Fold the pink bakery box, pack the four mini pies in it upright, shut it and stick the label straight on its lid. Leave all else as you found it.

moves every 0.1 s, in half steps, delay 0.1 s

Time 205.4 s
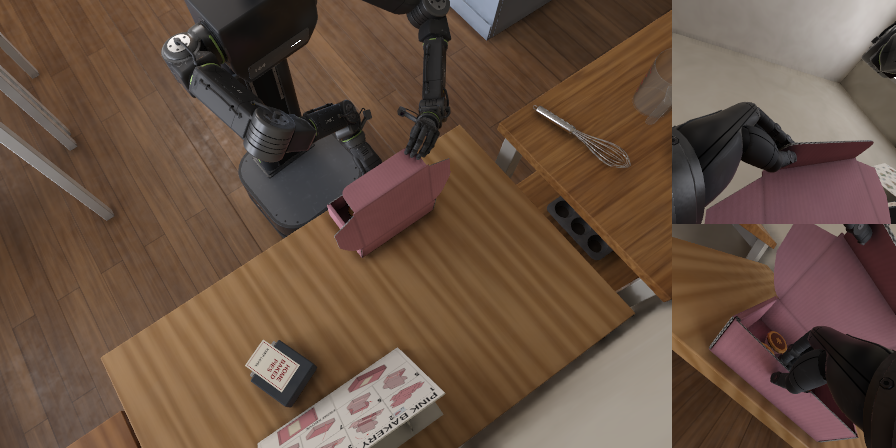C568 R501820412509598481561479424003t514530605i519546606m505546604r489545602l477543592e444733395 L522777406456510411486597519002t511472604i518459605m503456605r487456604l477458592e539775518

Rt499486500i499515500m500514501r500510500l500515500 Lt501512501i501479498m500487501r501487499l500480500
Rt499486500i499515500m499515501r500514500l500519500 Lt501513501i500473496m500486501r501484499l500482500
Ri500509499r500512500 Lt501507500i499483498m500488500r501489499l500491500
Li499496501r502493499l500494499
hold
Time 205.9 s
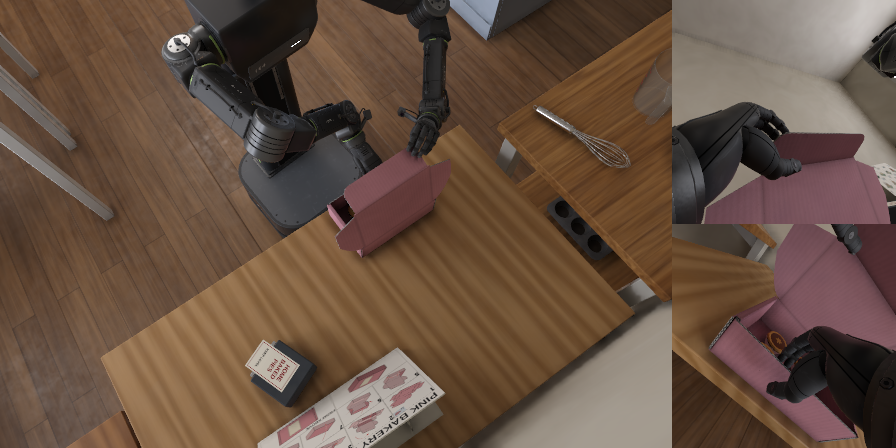C568 R501820412509598481561479424034t513516605i518562605m504563606r489562602l477564592e444733396 L522777406456510411485597519037t512485605i518432603m503439605r488438602l477438592e539775518

Li500504501m501499500r501499500
hold
hold
hold
R495478497500498500500 L510498519502500500500
R490444491502496499500 L531496552
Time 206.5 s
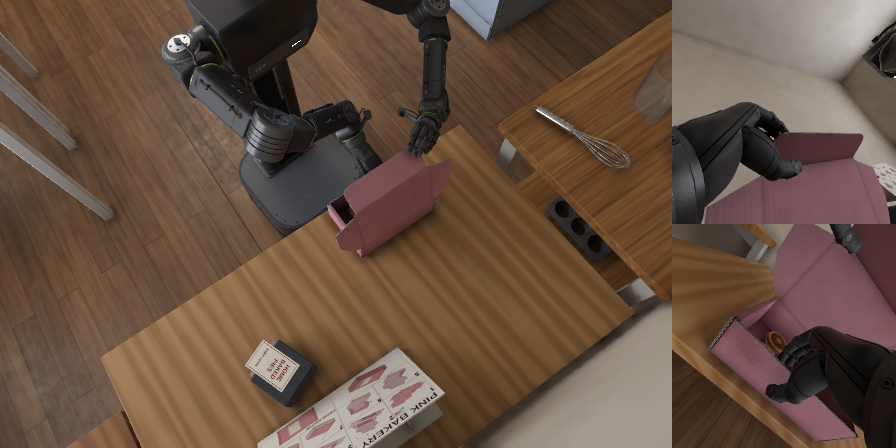C568 R501820412509598481561479424036t513515605i518563605m504563606r489564602l477565592e444733395 L523777406456511411485597519036t513485604i518436605m504437605r489436602l477435591e539775519

R478422479509490496500 L548494568508498508500
R463428463518482492500e403450432 L550492559516498520500
R449446447525478487500e367472416 L545492535524498530500
R439462437532476485500e334502410 L542494516529498535500
R434470429535478481500e313518420 L544494506530496538500
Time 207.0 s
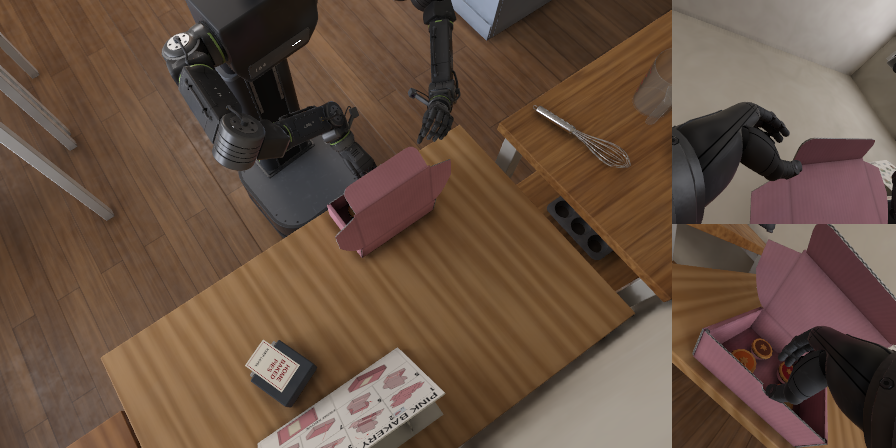C568 R494807405516599495569485429036t513515605i518563605m504564606r489564602l477565592e423725382 L533776416455515412472591531036t513485604i518436605m504437605r489436602l477435591e541768530

R431474427536480479500e306532441 L544496504530496538500
R429476424536484478500e309534464 L546496504528496537500
R425476423536490476500e319526485 L546496504528496537500
R426478421537496474500e339518502 L545500502530496538500
R428478422535500471500e357514514 L545504500530496538500
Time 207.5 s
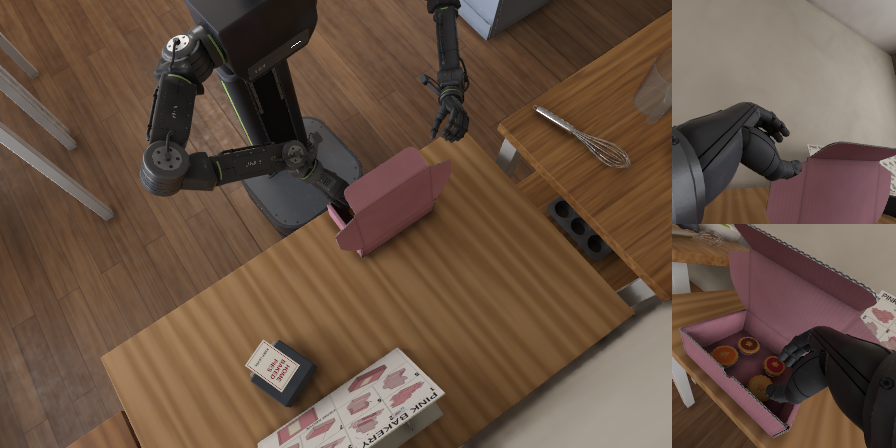C568 R479802390532592523574491434036t513515605i518563605m504564606r489564602l477565592e383730375 L543776417452522415448571548036t513485604i518436605m504437605r489436602l477435591e543763534

R432482423534506469500e380518522 L544510498531496536500
R436482424532510468500e391522526 L542518495531494536500
R439484424530512468500 L534524494531494536500
R445486428528514467500 L527532492530496538500
R450486431526518467500 L518538492531496536500
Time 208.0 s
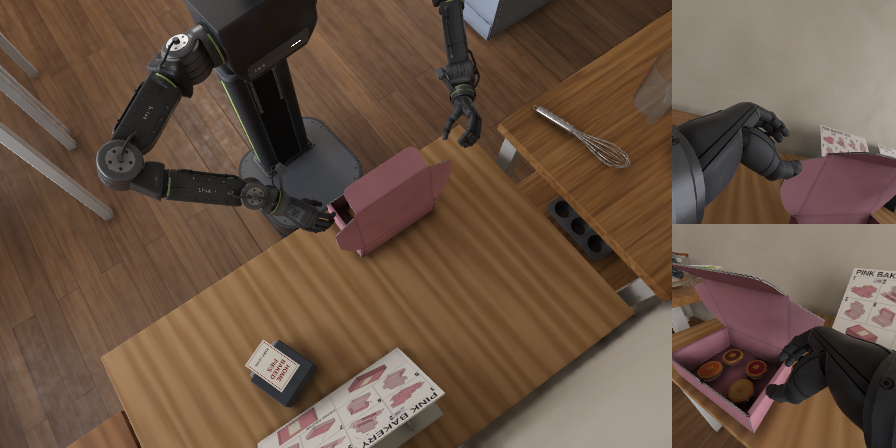C568 R467797374554575539568490427036t513515605i518563605m504564606r489564602l477565592e360735380 L551781416447527420431541559036t513485604i518436605m504437605r489436602l477435591e545758533

R458486433522520466500 L515540489531496536500
R470482436520522466500 L510532492526496529500
R483476439518522465500 L507520496
R500472445516524465500 L502508500506498508500
R515468452513524462500
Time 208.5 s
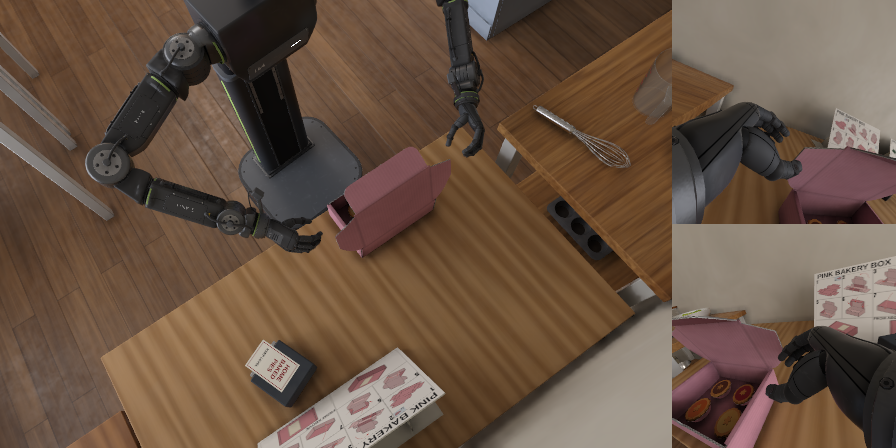C568 R462793361576552539553486416036t513515605i518563605m504564606r489564602l477565592e351747386 L554787414444530423424518562036t513485604i518436605m504437605r489436602l477435591e546754530

R526470459511526461500
R529470464511526461500
R519478470509524469500
R510488482506516481500
hold
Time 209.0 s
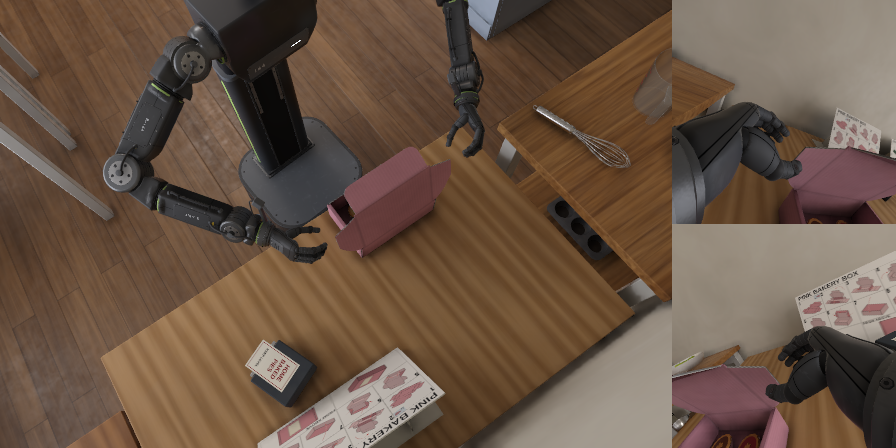C568 R467787353591531529535482408036t513515605i518563605m504564606r489564602l477565592e352767392 L554787414444529423424518562036t513485604i518436605m504437605r489436602l477435591e546754530

R502498500
hold
R500498502
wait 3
R501498504
hold
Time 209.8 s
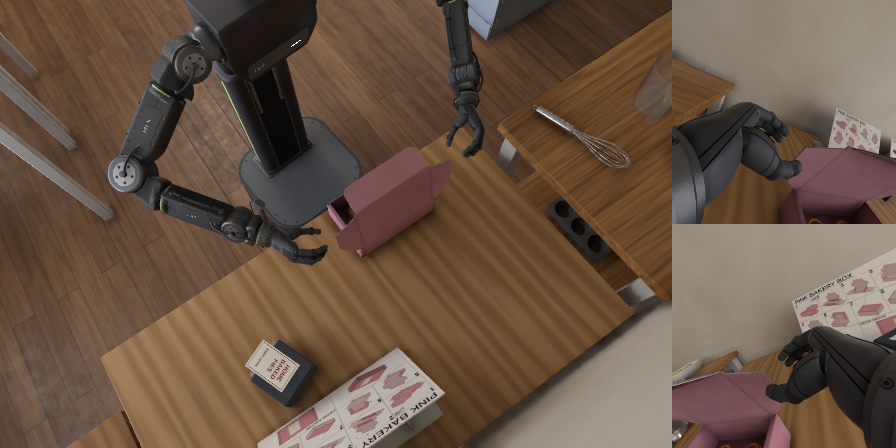C568 R467787353591529528534482408036t513515605i518563605m504564606r489564602l477565592e352769393 L554787414444529423424518562036t513485604i518436605m504437605r489436602l477435591e546754530

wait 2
R498498501
hold
R501498502502500500500t500504500i500498500m500497500r500498500l500499500 L495500497502500500500t500497500i500501500m500502500r500503500l500504500
R522502511508500508500t500506500i500496500m500494500r500495500l500496500 L480502481509500504500t500495500i500504500m500504500r500505500l500506500
R545506519515500516500t500506500i500496500 L464504461520500511500m500504500l500506500
R562508525520500521500t500505500i500496500m500494500r500496500l500496500 L453508446527500515500t500496500i500504500m500504500r500505500l500505500
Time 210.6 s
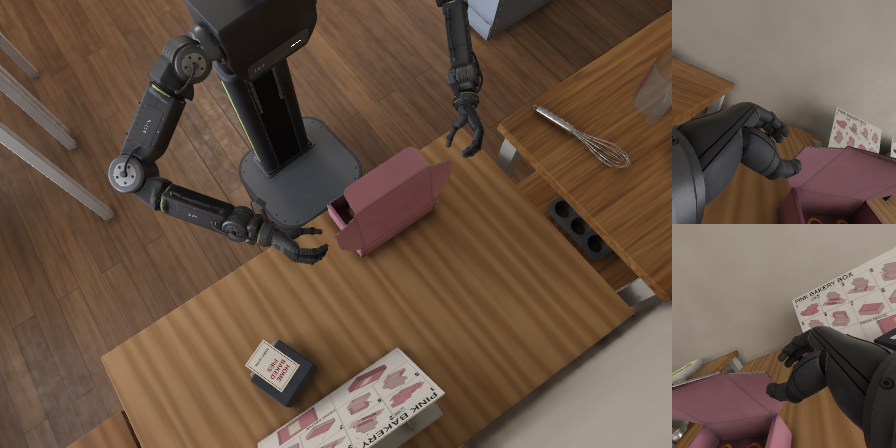C568 R469787354591531529534485407028t513519605i518560605m504560606r489561602l477563592e355769391 L552787412443531424424515563030t513482604i518439605m504439605r489439602l477439591e546755528

R566508525521500523500t500505500i500496500m500494500r500496500l500496500 L453508444529498515500t500497500i500503500m500504500r500505500l500505500
R547506519516500518500t500504500i500496500m500494500r500496500l500495500 L466506459521500509500t500497500i500503500m500504500r500505500l500505500
Rt500504500i500496500m500494500r500496500l500495500 L480500481t500496500i500503500m500504500r500505500l500505500
Rt500504500i500496500m500494500r500496500l500494500 L493498496504500501500t500496500i500503500m500504500r500499500l500504500
Rt500505500i500496501m500494500r500496500l500494500 Lt500496500m500504500l500504500
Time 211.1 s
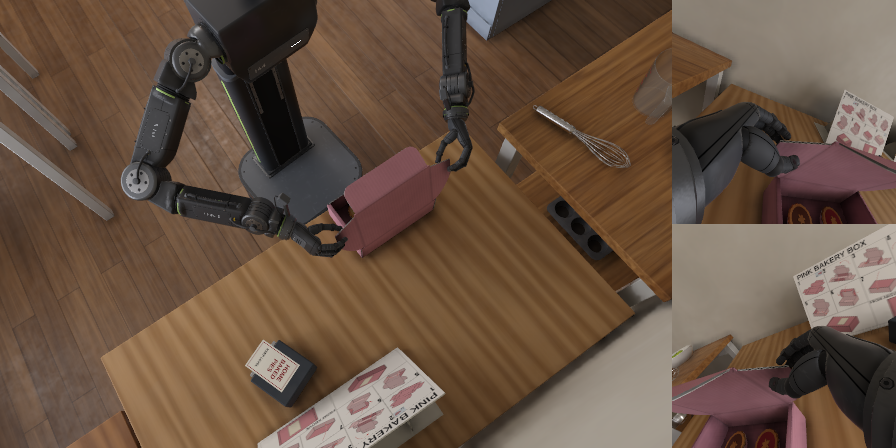C568 R480789357587538533535500406015t513526605i518555605m504551606r489555602l477556592e362768387 L545789403441538429423499564020t513477604i518443605m504445605r489446602l476447591e547754522

Rt500505500i500496500m500494499r500496500l500494500 Lt500496500i500503500m500504500l500504500
Rt500505500i500495500m500494499r500495500l500494500 L498500501t500496500m500504500l500504500
R500498502t500502500i500493500m500499500r500495500l500494500 Lt500496500i500503500m500504500l500504500
Rt500500499r500501500l500495500 Lt500496500i500503500m500504500l501504500
Ri500494499m500500499r500501500 Lt500496500m500499500l501504500
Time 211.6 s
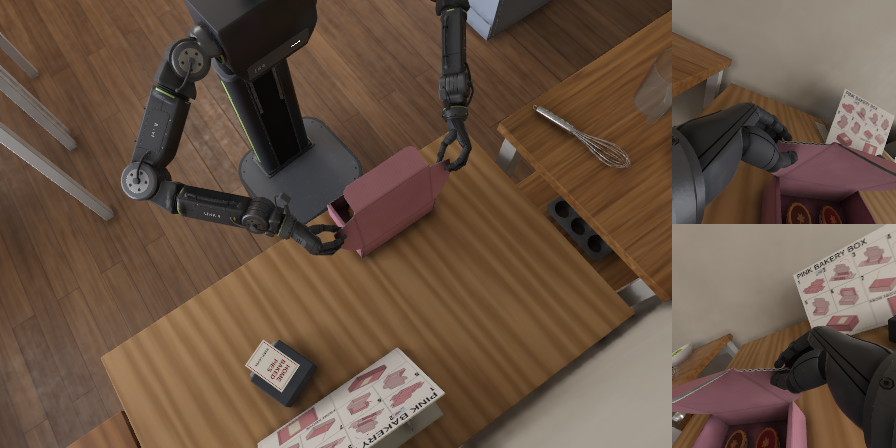C568 R479789357587538533535500406005t513529605i518547606m503546606r489550603l476546592e362768387 L545789404441538429423499564010t513471604i518447605m504451605r489443602l476453591e547754522

Rt500507499i500498499m500497499r500499499l500496499 Lt500496500i500503501
Rt501512497i499497498m500496498 Lt500496500i500503501
Rt501513496i499498498m500495498 Lt500495500i500504500
Ri500498499 Li500506500
Rt501512496i500497499m500494497r501498499 Lt500498500i500506500
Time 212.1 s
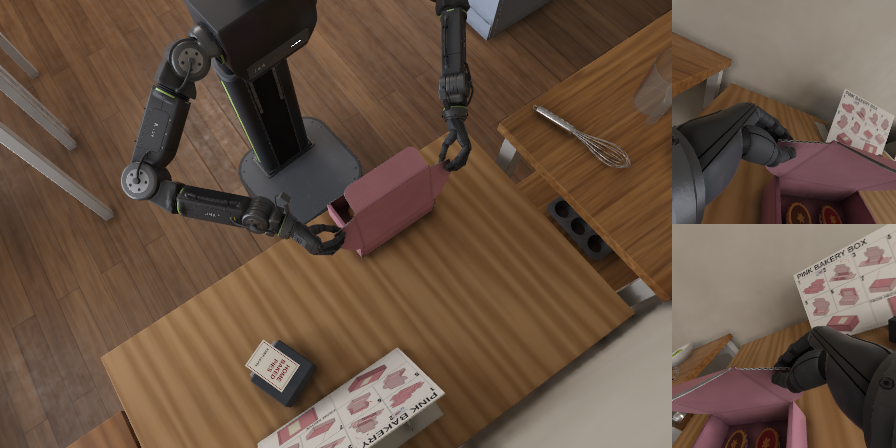C568 R480789357587538533535500406000t512532604i517543604m503546606r489551602l476542591e362768387 L545789404441538429423499564003t513466605i518452606m504449605r489443602l477456591e547754522

Rt502513496i500496499m501493497r501497499 Li500504500l500499500
Lt500493497i500503498m500502499
Rt502513495r500498499 Lt501488496i499505497m500503499r500501500
Lt501484493i499506496m500504498r500502500
Lt502484494m500503499
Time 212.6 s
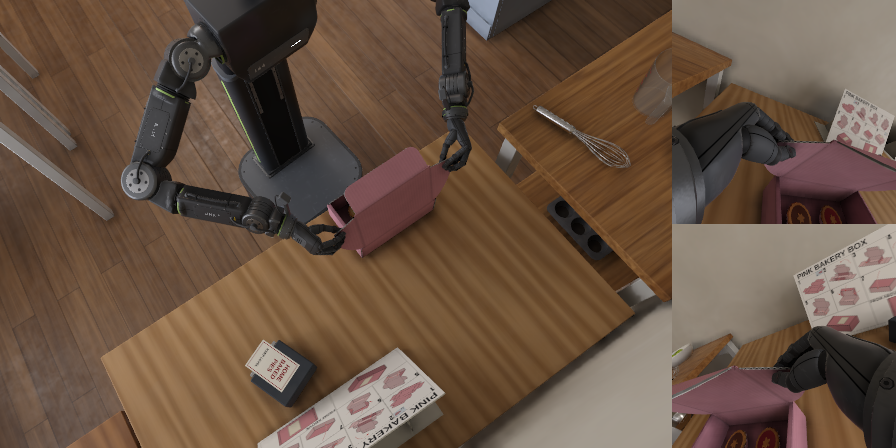C568 R480789357587538533535500406000t512532604i518542604m504546606r490550602l476542591e362768387 L545789404441538429423499564000t513465605i518455606m504450605r489444602l477456591e547754522

Lt502486494
L501500502t502487495i500507497r500502499
Li500508497
hold
hold
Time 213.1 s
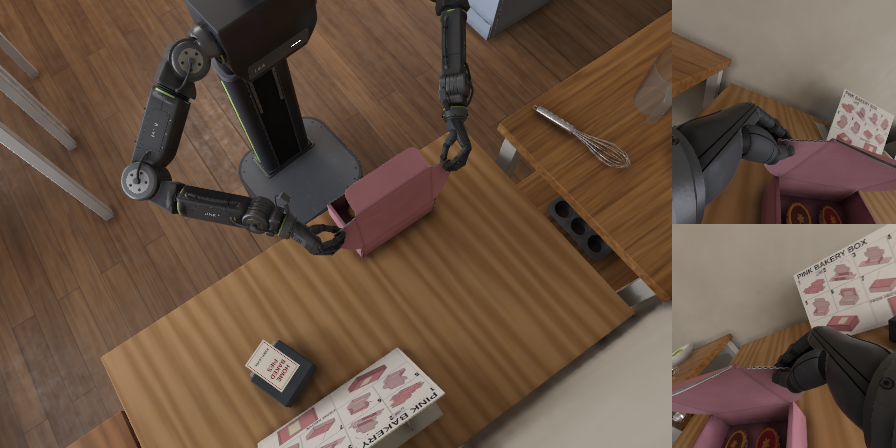C568 R480789357587538533535500406000t513532604i518543604m504546606r489550602l476542591e362768387 L545789403441538429423499564000t513464604i518454605m504449605r489445602l477456591e547754521

R498500510500508498500 L487502503498492501500
R494502515500518498500 L484504509498484501500
R491504522501526496500 L482504516497474503500
R492504527501534494500 L480504516497466503500
R495504530501540494500e518594566 L476504515495460503500
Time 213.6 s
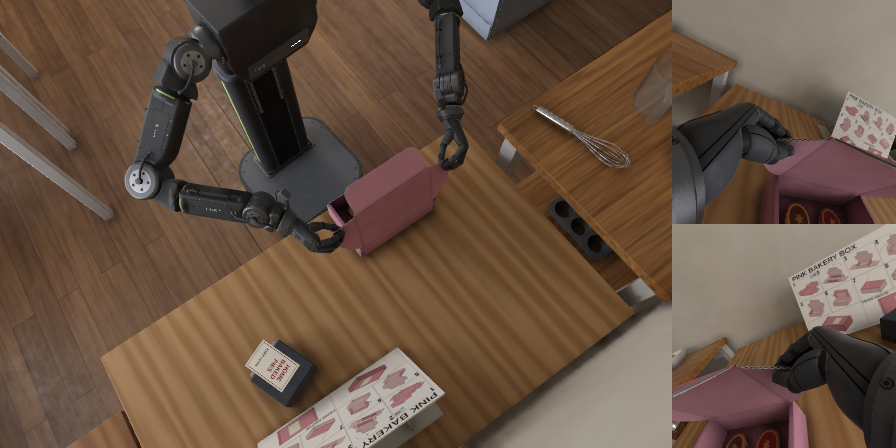C568 R479789359590537524526500403000t512532604i518543604m504546606r489551602l476542591e361778394 L543790405447537424417499556000t512463604i518454605m504449605r489444602l477456591e541770527

R499504533501544494500 L473504512493456503500
R502502535502544492500 L469504509491454502500t503489496m500505498r500502500
R506502536500544492500t503511496m500492496r500499500 L466502505491454502500
R512502536500546492500i499494498 L463502502491454502500
R516500537500546492500 L462500497491454502500i498511496
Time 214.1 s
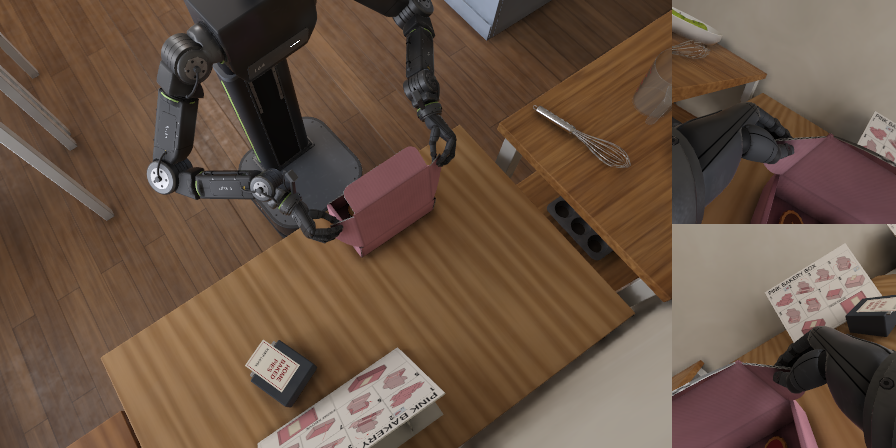C568 R478790364594533495495500400000t512534603i518544605m504546606r489550602l476541591e369797409 L539790407473534410404500528000t513462604i518452606m504449605r489445602l477455591e524793526

R521500536500546492500i499492497m500491496l500501501e586570581 L461500493491454502500
R522500536499544494500i500491496r500499500 L461500489491454502500t502491496i499510496m500505498r500501500
R525500534497544493500 L460500485494456501500
R527500533497544493500 L461498483494456501500e406542429
R528500531497542493500 L461500483494458501500m500502499r500501500e421528433
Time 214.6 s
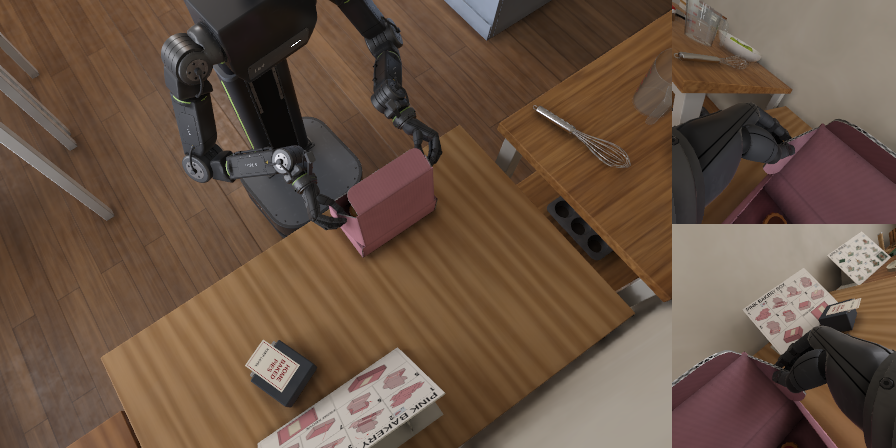C568 R482790370589529464463500407000t513533604i518544605m503544605r489549602l476541592e387809426 L533791405504529404400500495000t514463604i518451606m503451604r489446602l477456591e503807515

R514510536500532498500i499493497m501495497r500499500 L462510497498468500500e444518458
R497524538503520505500 L464524514504480501500e461512491
R485540540506510510500 L467538527510490502500t499490496r500501500
R479550536507504512500t500511496i500492497 L469548528513496505500
R483558529507502512500 L474558523513498505500
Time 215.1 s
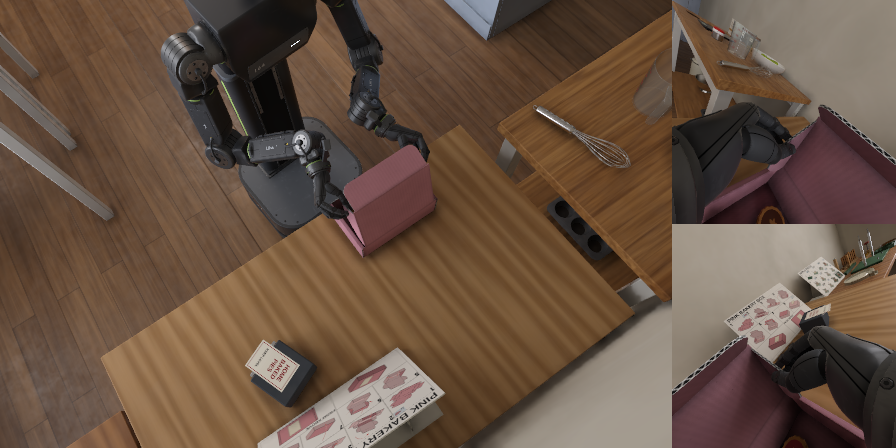C568 R482794376580530448446500416000t514533604i517545605m503545605r489548602l476541592e393812436 L527795408523530408403500476000t514463604i518450606m503450604r489448602l477456591e493810513

R487562522507502512500 L482562516513498505500
R492564517507502512500e486504517 L485564513514498503500e485506519
R493562513508504510500e489502512 L490562510514498503500e489504512
R496546509506502508500t499511496i498491496m500496498r500499500 L492548506510498502500e494502507
R499526506
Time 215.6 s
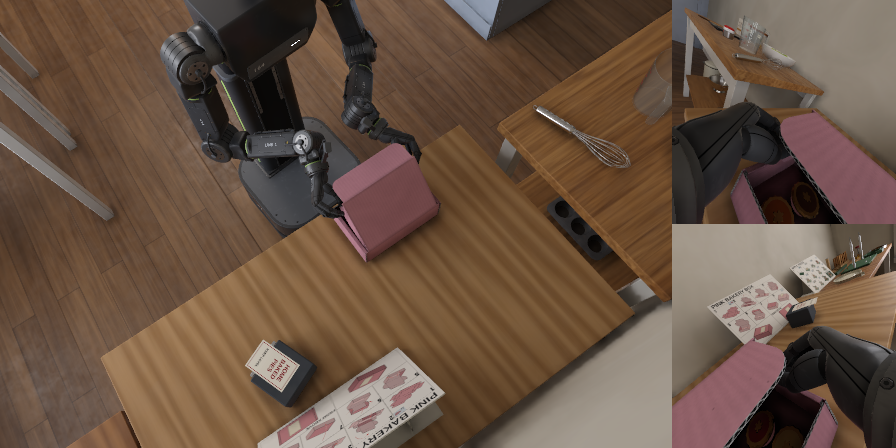C568 R479807380576539448443500418000t514533604i519545605m503543604r489548602l476541592e389813440 L524807412524540411404500473000t513463604i518450606m503451604r489448602l477456591e490811516

hold
Li499512496m500501500r500501500l496499501
hold
L497502497
Rt500506498i500495498m500498499 Lt500494498i499507498l497500500
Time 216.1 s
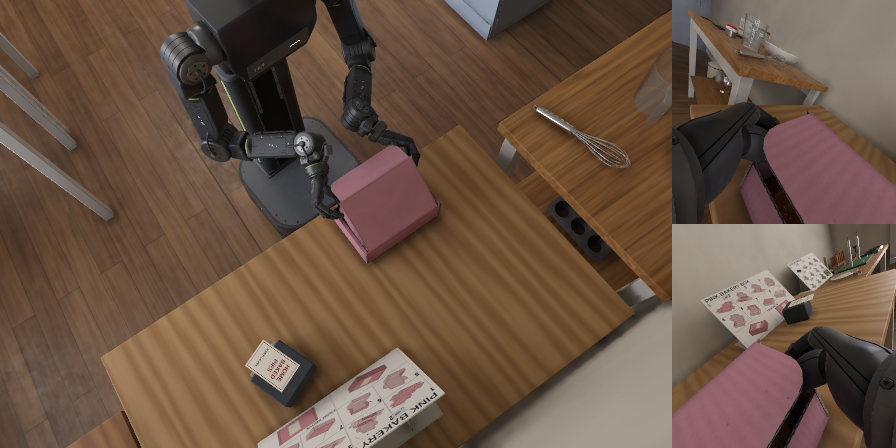C568 R478809380575540448443500418000t513532604i517545605m503543604r489547602l478541592e389813440 L524809412525541412404500473000t513463604i518450606m503451604r489449602l480455591e490811517

Rt500501500i500499500m500499500l499500500 Lt500499500i500501500m500500499r500499500l499500500
Rt500499500i500501500m500501500r500501500l500501500 Lt500501500i500499500m500499500r500498500l500499500
Rt500498500i500502500m500502500r500502500l499502500 Lt500501500i500498500m500498500r500497500l499498500
Rt500498500i500502500m500503500r500503500l499504501 Lt500502499i500498499m500497500r500497500l500498500
Rt500497500i500502500m500503500r500504500 Lt500503500i500498500m500497500r500497500l500498500
Rt500492500i500508500m500511500r500508500l498512500 Lt500511500i500494499m500491500r500492500l497488501
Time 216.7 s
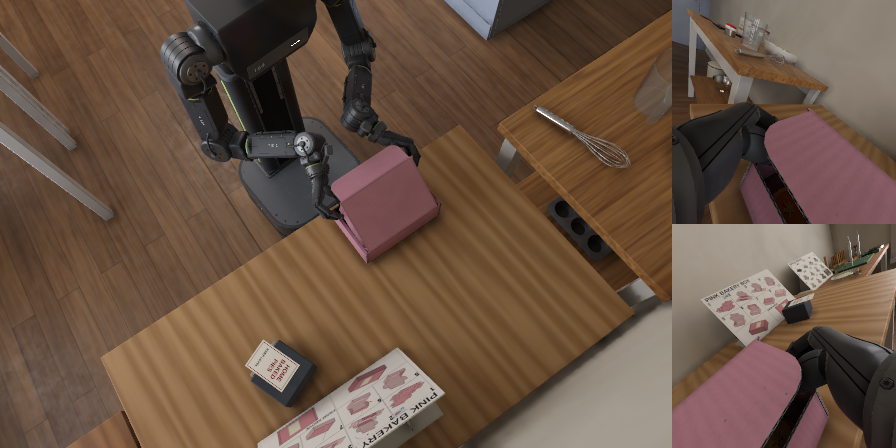C568 R479809380575541448443500418006t513529604i517549605m503547605r489550602l479544592e389813440 L523810412524541412404500473006t513465604i518446606m503448604r489445602l482454591e490811516

Rt500487500i500515499m500515499r500512500l499520499 Lt499517501i500489499m500485501r500489500l496482500
Rt500483500i500522498m501520499r500516500l499523499 Lt499520500i499483498m500479500r500485500l497483501
Rt500485500i500516500m501516500r500514500l500515500 Lt500517500m500485500r500486500l498486500
Ri500507501m501509501l500508500 Lt500511500i500494500m500494500r500492500
Rm500503501l500504500 Li500500501m500502501r500498500l499494500
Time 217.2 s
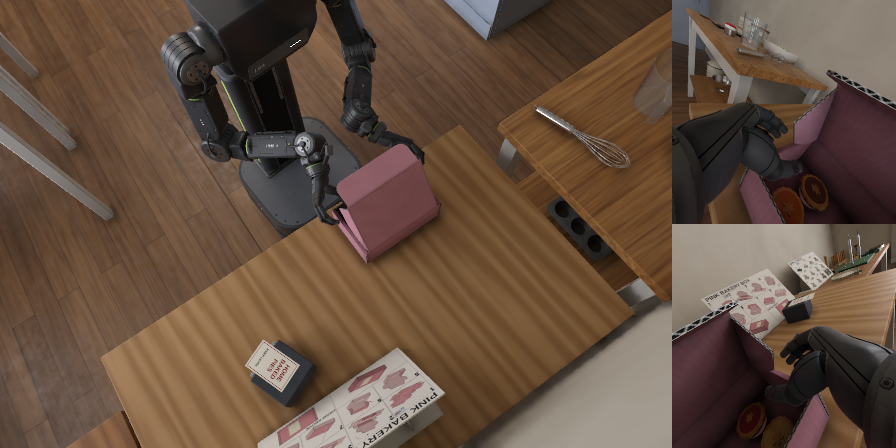C568 R479809380575541448444500417048t513510604i517571605m504570605r489569602l478569592e389813440 L523810412524541412404500473049t513489605i517428605m503427605r489427602l478431592e490811516

Rl499503500 Lr500502500
Lr500503500
Li500501500m500501500
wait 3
R486498517 L488498518
R458496548 L467496554e458506550
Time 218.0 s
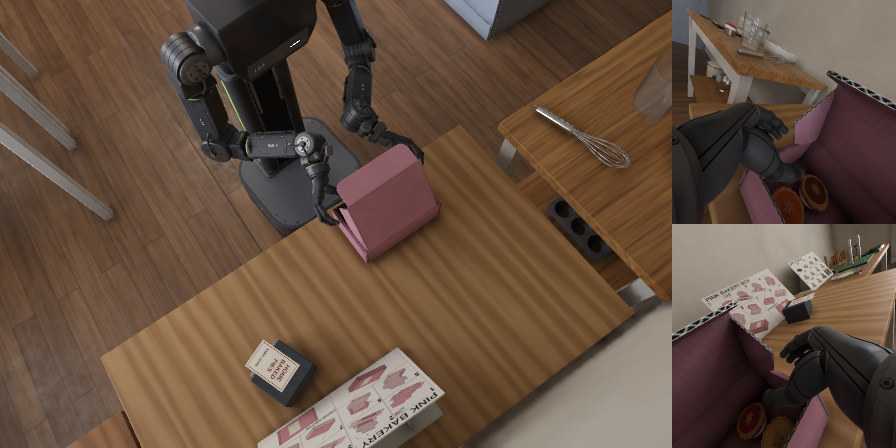C568 R479809380575541448444500417049t513508604i517570605m503570605r489570602l477572592e389813441 L523810412524541412404500473049t512491605i517430605m503430605r489430602l477428592e490812517

R436488557498498500500e432498544 L467488581498502500500e457504578
R425476530494490499500e420494535 L497476583497508495500
R434470493490482500500e414486501 L531468563496518491500
R450470466484470498500e406476464 L551470538495530487500
R462474460482464498500e399464438 L552474524491538484500
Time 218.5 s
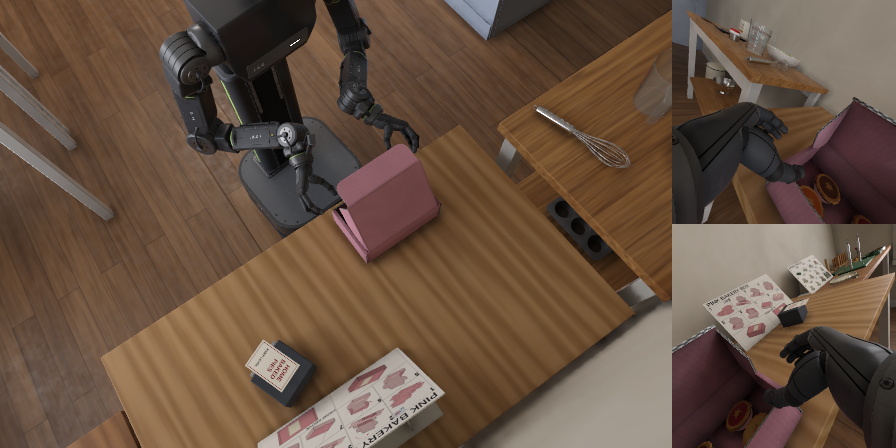C568 R466805386579539452449497414049t513508604i517570606m503570605r489570602l477572592e373811444 L523806425520539410402502480049t512491605i517430605m503430605r489430602l477428592e492809534

R466474461480458497500e398454427 L548478521490542481500
R467474464478458497500e401442424 L545476521490544481500
R467474464479458495500e406434427 L545476521490544481500
R472476463479458495500e418430430 L547476517490544481500
R476478460478458497500 L548478513490542479500
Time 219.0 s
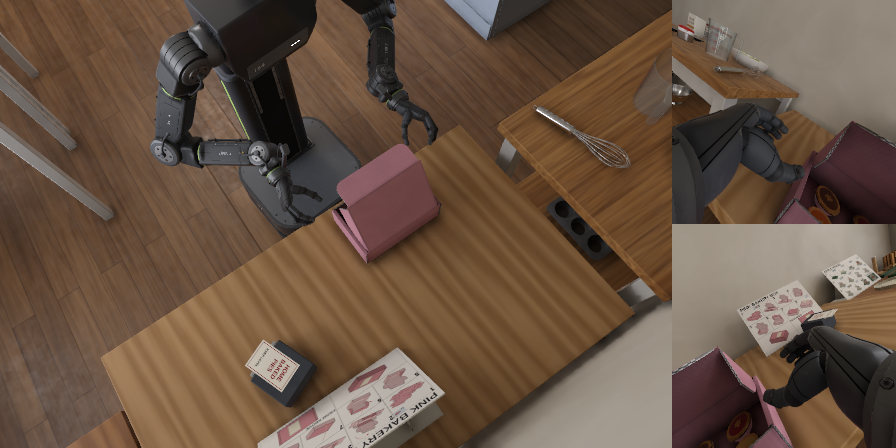C568 R460800378591531473477484404049t513508604i517570606m503570605r489570602l477572592e352799429 L532801429495531405402515510049t512491605i517430605m503430605r489430602l477428592e510796548

R487480458478458497500 L547480503492542480500
R506484458478458497500 L540484487492542480500
R521490462480458497500 L533488471490544481500
R532496466480458497500 L526494459490544481500
R538498468480458497500 L519498453490544481500
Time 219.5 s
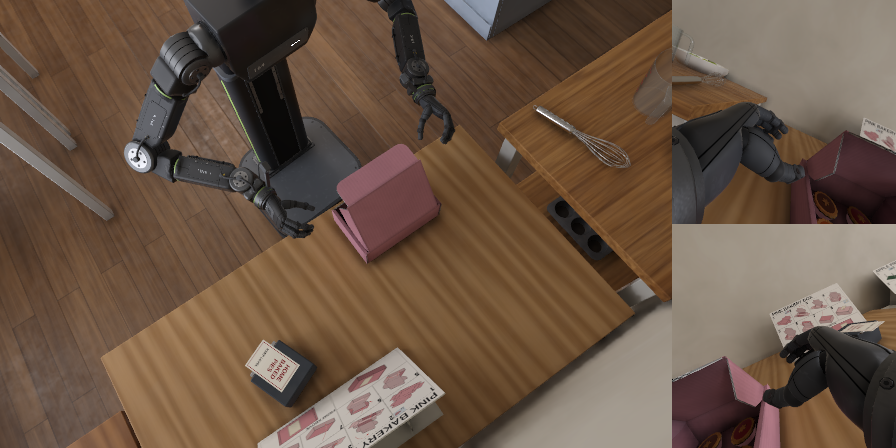C568 R461797370596527498507469405049t513508604i517570606m503570605r489570602l477572592e348791419 L541797427469527409413530538049t512491605i517430605m503430605r489430602l477428592e519790547

R541498473478458497500 L514498450490542481500
R543498473478458497500 L510500449490542481500
R543500475478458497500 L510500449490542479500
R545500473478458497500 L510500449492542480500
R545500473478458497500 L510498447492542480500
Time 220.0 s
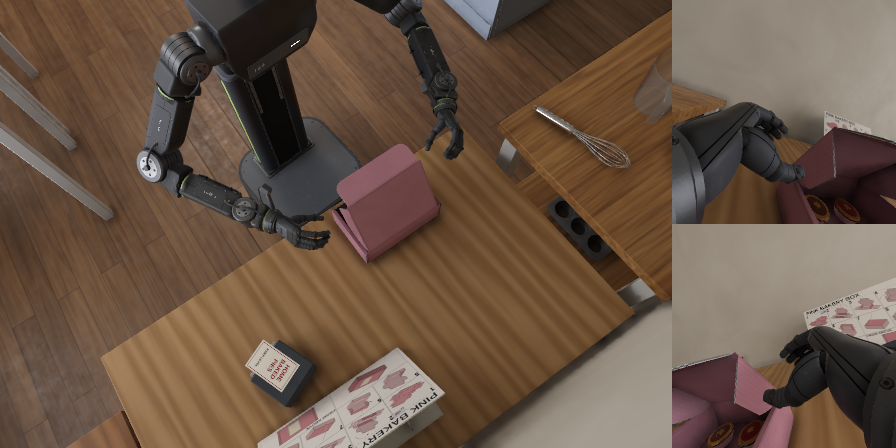C568 R469797365593527524534455418049t513508604i517570606m503570605r489570602l477572592e360795412 L543798416446527420434545560049t512491605i517430605m503430605r489430602l477428592e525792531

R540498478482464496500e574508464 L508498455493536484500
R524498487490476498500e551504477 L504498472496524489500
hold
hold
hold
